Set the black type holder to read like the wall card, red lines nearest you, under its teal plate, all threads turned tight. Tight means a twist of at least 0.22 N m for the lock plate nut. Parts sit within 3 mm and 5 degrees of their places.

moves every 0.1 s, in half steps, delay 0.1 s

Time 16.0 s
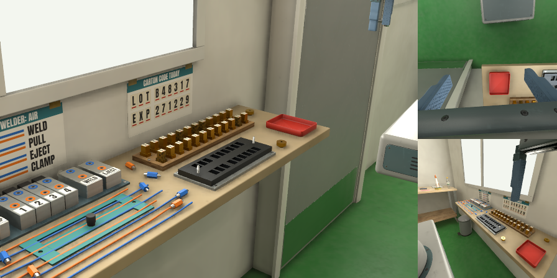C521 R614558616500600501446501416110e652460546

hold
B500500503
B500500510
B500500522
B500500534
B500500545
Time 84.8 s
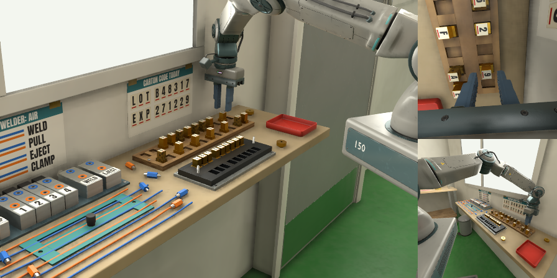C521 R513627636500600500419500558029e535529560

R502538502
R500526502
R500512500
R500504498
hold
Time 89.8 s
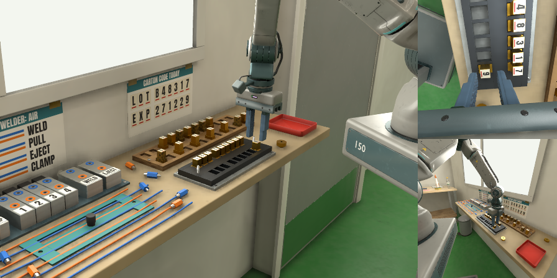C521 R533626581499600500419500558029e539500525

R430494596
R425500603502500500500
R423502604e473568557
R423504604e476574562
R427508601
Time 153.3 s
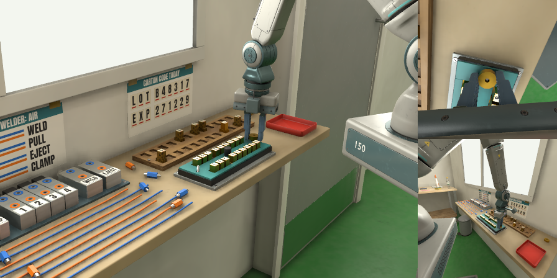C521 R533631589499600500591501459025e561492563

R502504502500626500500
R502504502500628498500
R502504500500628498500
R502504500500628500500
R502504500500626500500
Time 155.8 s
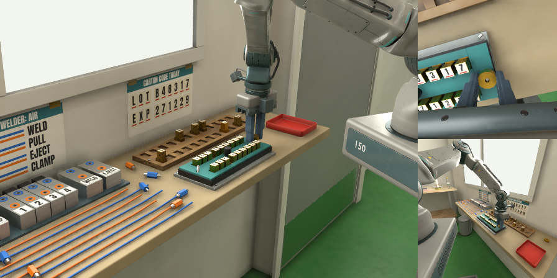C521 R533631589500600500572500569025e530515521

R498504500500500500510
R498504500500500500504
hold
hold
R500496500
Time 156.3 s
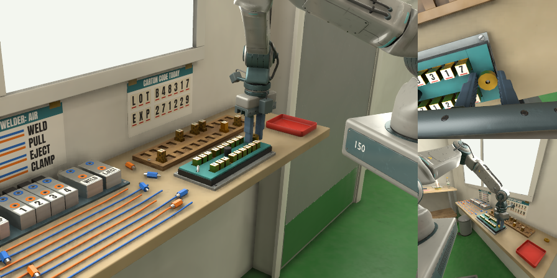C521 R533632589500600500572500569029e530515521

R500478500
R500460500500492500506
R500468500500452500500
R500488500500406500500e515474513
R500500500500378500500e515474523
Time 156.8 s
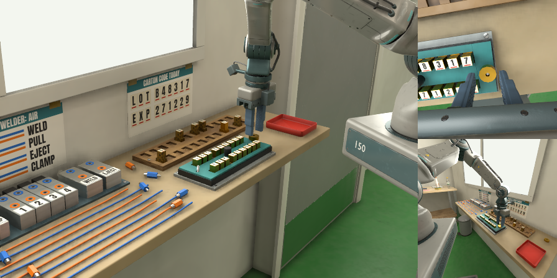C521 R533626589500600500556500583035e532511521

R500500500500372500500
R500498500500374500500
R500500500500374500500
R500500500500372500500e521474530
R502500500500372500500
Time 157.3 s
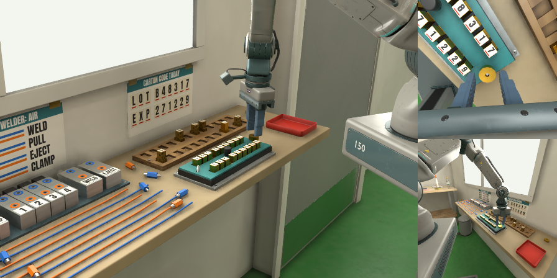C521 R533626589500600500450500587035e537503528

R500500500500374500500
R500500500500374500500
R500498500500374500500
R502500500500374498500
R500500500500374498500
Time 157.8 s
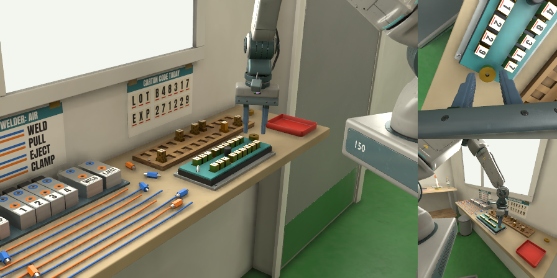C521 R533626589500600501400500492035e544496537

R500500500500372500500
R500500500498372500500
R500498500500374500500e528486535
R500500498500374500500
R500500498500374500500
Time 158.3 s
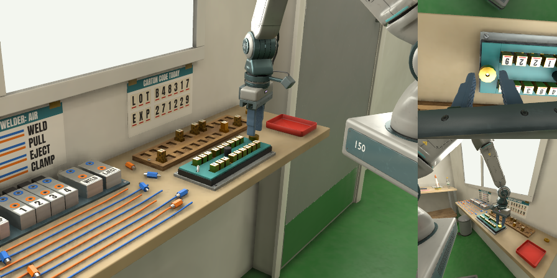C521 R533626589500600501464501407035e552492547

R502500500500374500500
R500500502500374500500
R500500500500374500500
R500500500500374500500
R500500500500374500500
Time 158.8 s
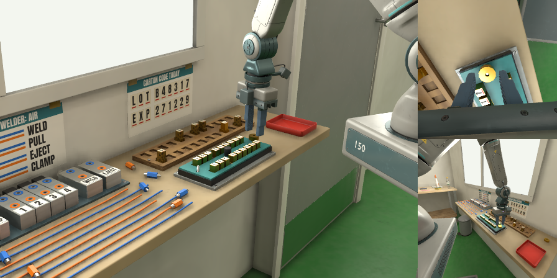C521 R533626589500600501568501427035e560489557

R500500500500374500500e525500532
R500500500500374500500
R502500500500374500500
R502500500500374498500
R500500500500382498500
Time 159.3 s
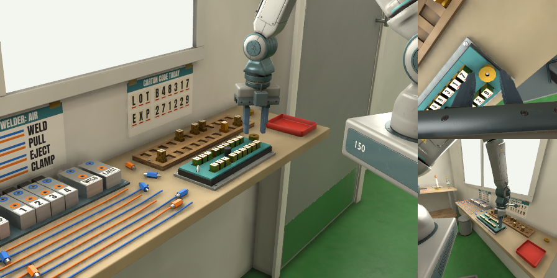C521 R533626589499600500595500530035e567489566

R500500500500424500500
R500500500
R500500500498496500500
hold
hold
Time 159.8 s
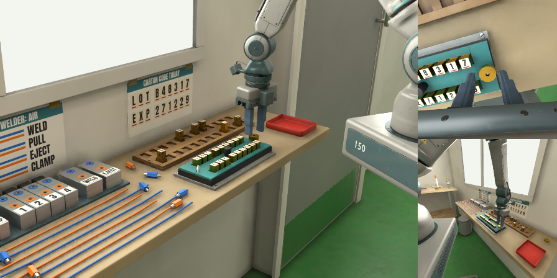C521 R533626589500600500572500569035e571490571

R500516500
R500530500
R500528500
R502514500502500500465
R502504500
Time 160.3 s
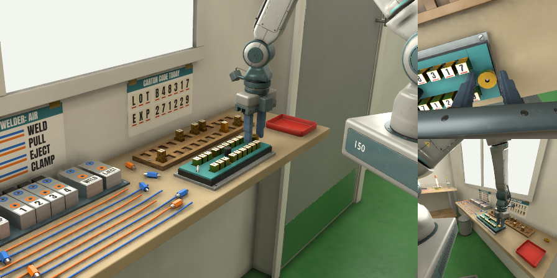C521 R533631589500600500573500569034e569493572

R502502500500500500500
hold
R502502500500508500500
R502502500500550500500
R502502500500596500500
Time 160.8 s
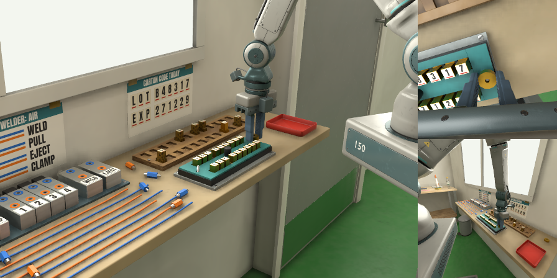C521 R533631589500600500576500565025e568493572

R502502500500622500500e468498462
R502502500500628500500
R502502500500630500500
R502502500500630500500
R502502500500630500500
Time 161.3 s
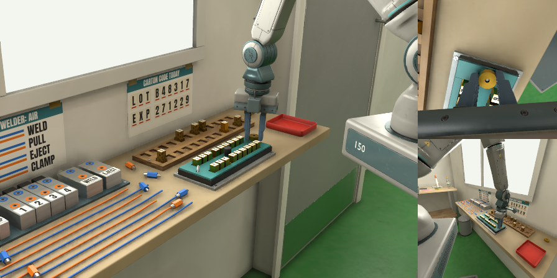C521 R533631589500600500594500466025e562492564

R502502500500628500500
R502502500500628500500
R502502500500628500500
R502502500500630500500e462512455
R502502500500630498500
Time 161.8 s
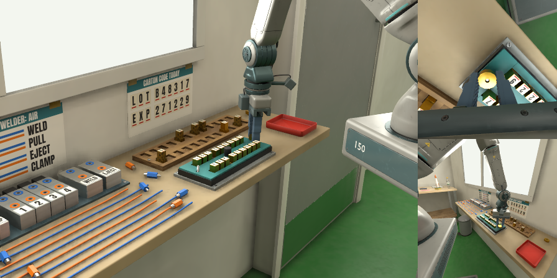C521 R533631589500600500510500401025e555493556

R502502500500628498500
R502502500500628500500
R502502500500628500500
R502502500500630498500
R502502500500630498500
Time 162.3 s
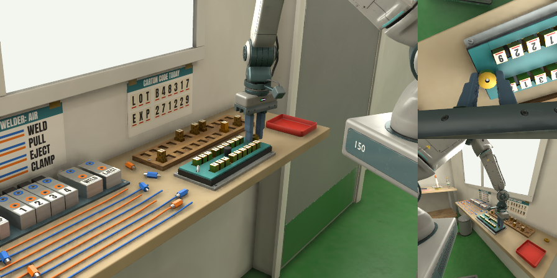C521 R533631589500600500415500448025e546497545

R502502500500628500500
R500502500500628500500
R500502500500628500500
R500502500500628500500
R500502500500628500500e474532461
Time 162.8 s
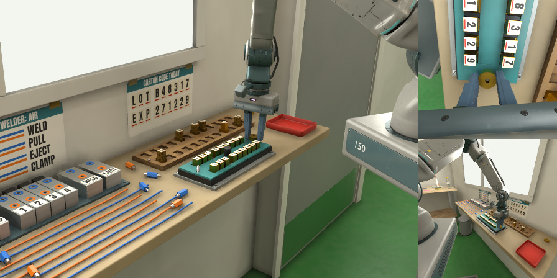C521 R533631589500600500416500555025e539503535

R500502500500628500500
R500502500500628500500
R500502500500628500500
R500502500500628500500
R500502500500628500500e482532473
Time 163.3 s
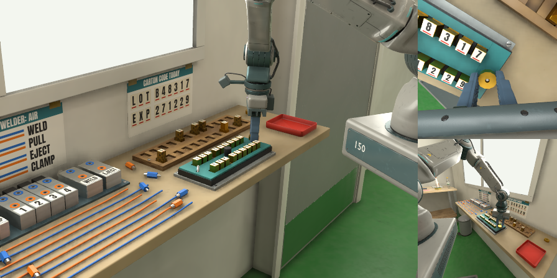C521 R533631589500600500513500599025e534510526

R500502500500620500500
R500502500500578500500
R500502500500532500500
hold
hold
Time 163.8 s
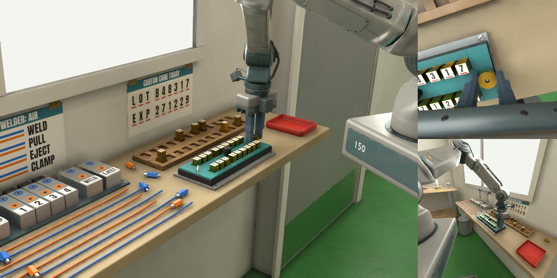C521 R533631589500600500573500569025e531514522

R500502500500500500510
R500502500500500500504
hold
hold
R500496500
R500478500
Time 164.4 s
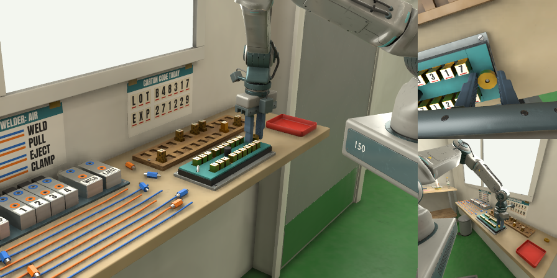C521 R533632589500600500573500568029e531515522

R500462500500492500506
R500468500500450500500
R500488498500404500500e515474513
R500500500500378500500e515476523
R502500500500374500500
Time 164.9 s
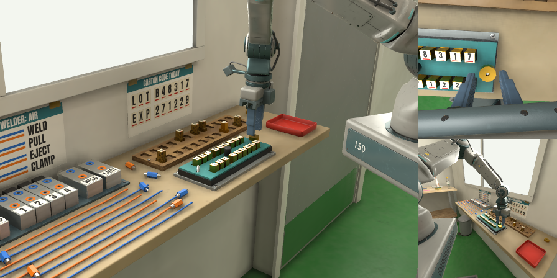C521 R533626589500600500536500593035e534509522

R502500500500374500500
R500500500500374500500
R500500500500372500500
R500500500500372500500
R500500500500372500500
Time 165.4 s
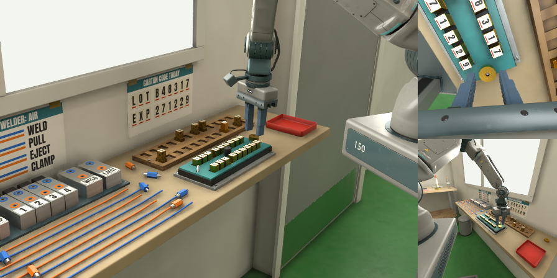C521 R533626589500600500432500573035e539501530

R500500500500374500500e523478532
R500500500500374500500
R502500500500374498500
R500500500500374500500
R500498500500374500500
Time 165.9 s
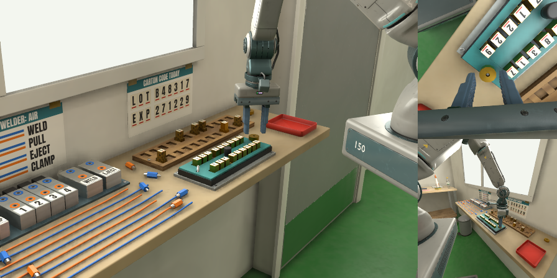C521 R533626589500600500404501470035e546495539

R500498500500372500500
R500500500500372500500
R500500500500374500500
R500500500500374500500
R502500500500374500500
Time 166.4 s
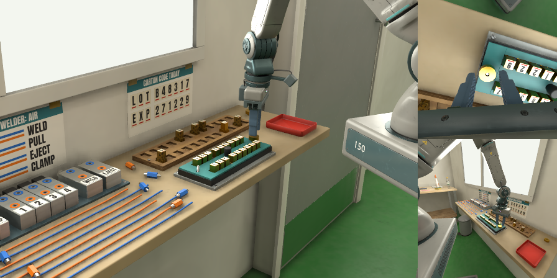C521 R533626589500600501486501401035e554491550

R500500500500374500500
R500500500500374500500
R500500500500374500500e525496532
R502500500500374500500
R502500500500374500500
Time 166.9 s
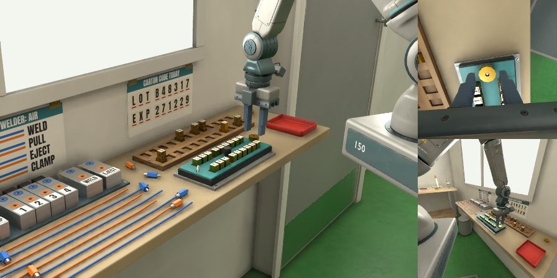C521 R533626589500600501583501444035e562489559

R500500500500374500500
R500500500500374500500
R500500500500374498500
R502500500500382498500
R500500500500424500500
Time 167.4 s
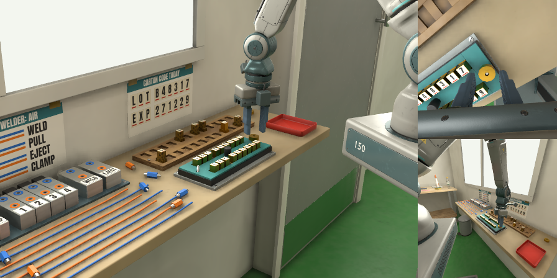C521 R533626589500600500586500551035e569489568

hold
hold
hold
R500518500
R500534500500500500500
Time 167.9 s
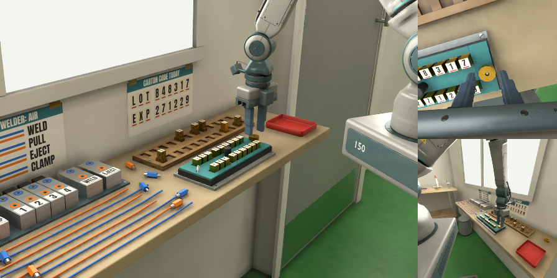C521 R533626589500600500573500569035e572490571

R500532498
R500516500500500500465
hold
hold
hold
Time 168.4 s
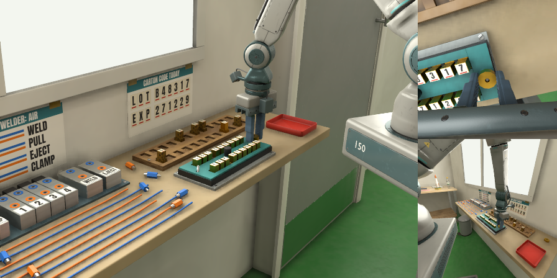C521 R533631589500600500573500569025e569493573

R500502500500508500500
R500502500500550500500e484498483
R500502500500596500500
R500502500500622500500
R500502500500628500500
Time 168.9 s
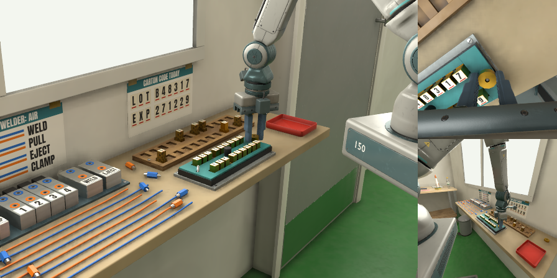C521 R533631589500600500595500532025e566493570

R500502500500628500500
R502502500500628500500e468500462
R502502500500630500500
R502502500502630500500
R502502500502628500500
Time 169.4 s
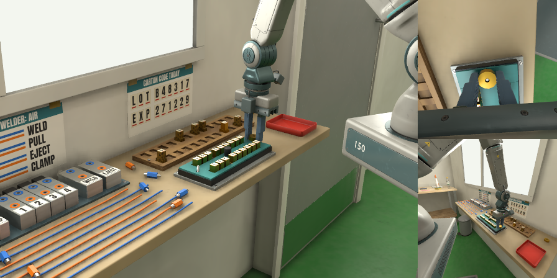C521 R533632589500600500570500428025e559493561

R502502500500628500500
R504502499500630500500
R504502499500630500500
R504502499500628498500
R504502497500628498500
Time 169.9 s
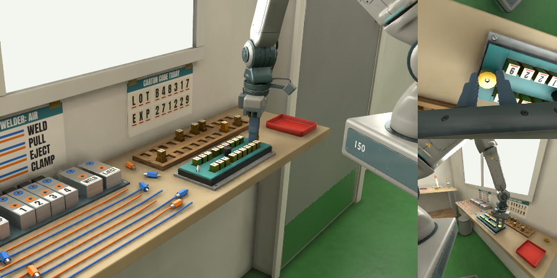C521 R533632589500600500465500406025e552494552

R504502497500628500500e463520450
R504502497500630500500
R502500498500630498500
R502500498500628498500
R502500498500628500500
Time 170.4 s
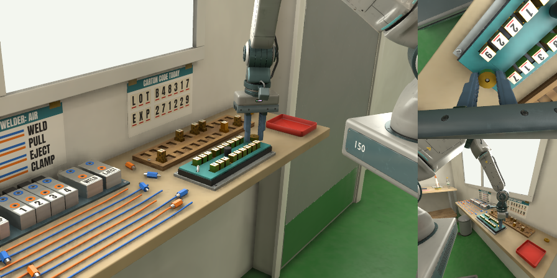C521 R533632589500600500400500491025e543499541

R502500498500628500500
R500500498500628500500
R500500498500628500500
R500500498500626500500
R500500498500626500500
